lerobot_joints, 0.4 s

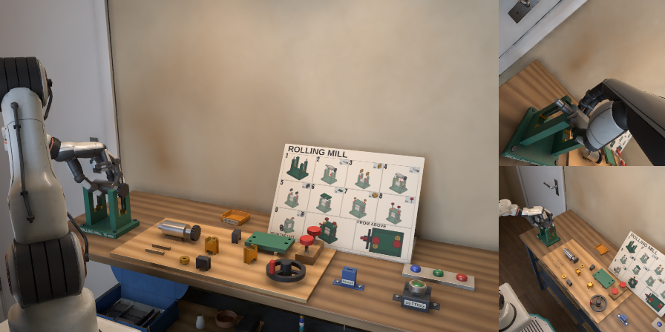R joints -53 25 96 -91 80 68, 591 350 145, 27 -40 -88, 93 -11 34, 37, tips 21 39 176, 33 95 177, 9 99 178, -14 61 80, -31 59 72. Torso joints 501. Base. Camera -454 -642 609, 87 41 -28, 43 -90 0
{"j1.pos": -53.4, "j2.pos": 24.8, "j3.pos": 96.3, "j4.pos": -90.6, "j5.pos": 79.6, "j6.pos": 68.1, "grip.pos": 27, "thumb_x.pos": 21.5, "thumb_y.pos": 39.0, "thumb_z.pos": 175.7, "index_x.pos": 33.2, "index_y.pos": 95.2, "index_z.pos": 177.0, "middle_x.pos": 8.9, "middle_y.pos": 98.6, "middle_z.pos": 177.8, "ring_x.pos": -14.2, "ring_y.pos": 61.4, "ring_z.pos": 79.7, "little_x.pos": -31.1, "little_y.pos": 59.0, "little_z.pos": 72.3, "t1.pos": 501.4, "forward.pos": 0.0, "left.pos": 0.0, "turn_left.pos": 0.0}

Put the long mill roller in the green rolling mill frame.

{"j1.pos": -53.6, "j2.pos": 28.2, "j3.pos": 98.0, "j4.pos": -92.0, "j5.pos": 77.4, "j6.pos": 74.2, "grip.pos": 16, "thumb_x.pos": 21.3, "thumb_y.pos": 79.0, "thumb_z.pos": 160.8, "index_x.pos": 31.2, "index_y.pos": 77.9, "index_z.pos": 171.9, "middle_x.pos": 8.1, "middle_y.pos": 76.6, "middle_z.pos": 169.3, "ring_x.pos": -14.7, "ring_y.pos": 61.1, "ring_z.pos": 79.8, "little_x.pos": -30.4, "little_y.pos": 58.7, "little_z.pos": 72.5, "t1.pos": 501.8, "forward.pos": -0.1, "left.pos": -0.2, "turn_left.pos": 0.0}
